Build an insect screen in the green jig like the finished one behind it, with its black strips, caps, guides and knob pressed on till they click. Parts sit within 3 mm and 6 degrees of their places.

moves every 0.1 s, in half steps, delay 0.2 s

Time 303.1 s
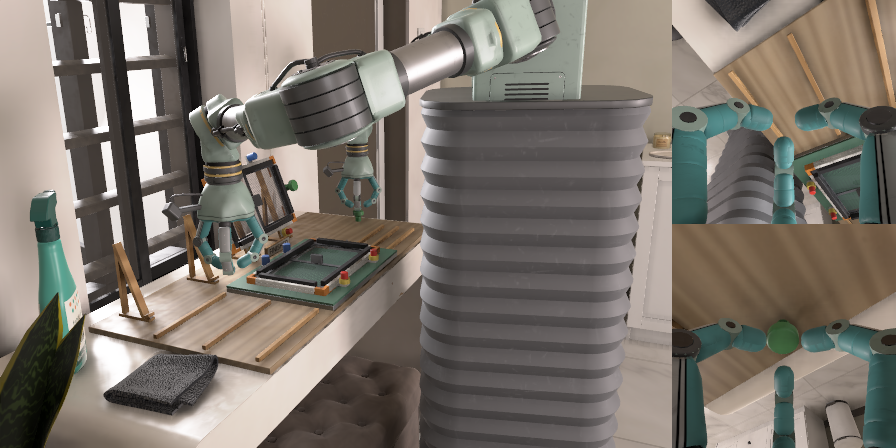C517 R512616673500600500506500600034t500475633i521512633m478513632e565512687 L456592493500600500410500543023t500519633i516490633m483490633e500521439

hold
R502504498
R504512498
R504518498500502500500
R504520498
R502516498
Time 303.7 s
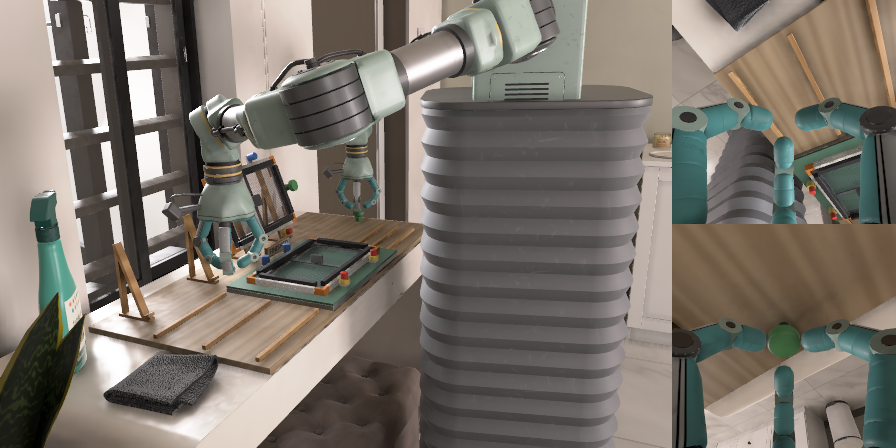C517 R512618673500600500506500600034t500475633i521512633m478513632e565513686 L456592493500600500410500543023t500519633i516490633m483490633e500521438

R502510498
hold
R502500498
hold
hold
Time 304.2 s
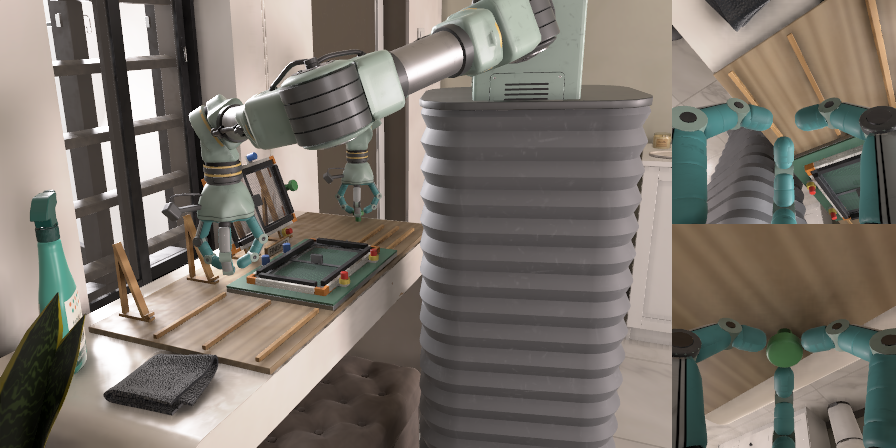C517 R512620673500600500506500600034t500475633i521512633m478513632e564515686 L456592493500600500410500543023t500519633i516490633m483490633e500521439

Rt500505500i496497500m504498500
hold
Rt500504500i495497500m504498500
Rt500503500i495498500m504497500
Rt500502498i495497497m505497498
Rt500511492i484491487m516491488
Rt500518486i476486477m524486478
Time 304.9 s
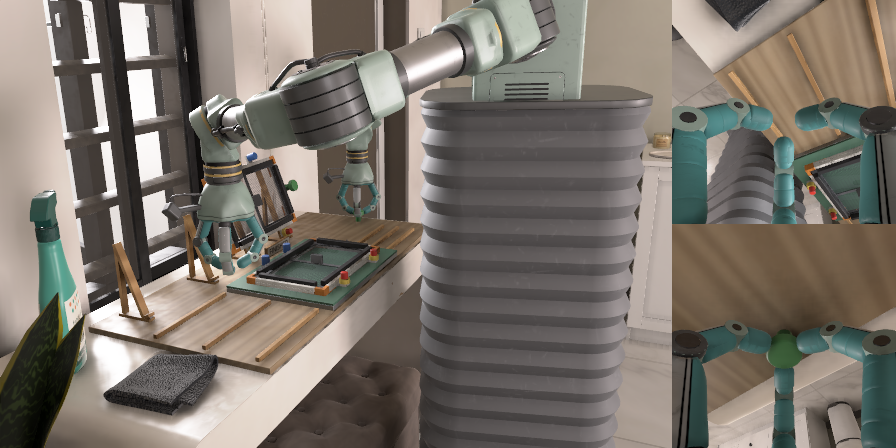C517 R512620672500600500506500600025t500480633i517510634m482510633e564515686 L456592493500600500410500543023t500519633i516490633m483490633e500521438

Rt500515489i479488482m520489483
R502492498t500515490
R502480498
R502466492
R500456480
